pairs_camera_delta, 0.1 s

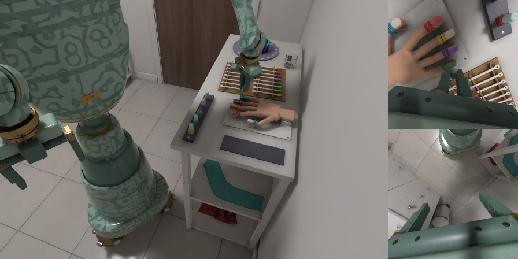R -309 84 512, 0 69 72, 81 -42 40, 110. L 209 -177 994, 1 69 73, -50 -63 60, 15. Base. Camera 1486, 0 -69 -72

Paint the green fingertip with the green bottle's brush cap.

R: position x=-1 y=+0 z=+0 rotation rx=+0.0 ry=+0.1 rz=+0.0 | L: position x=+7 y=-6 z=-6 grip=-8 | base forward=+0 left=+0 turn_left=+0.0
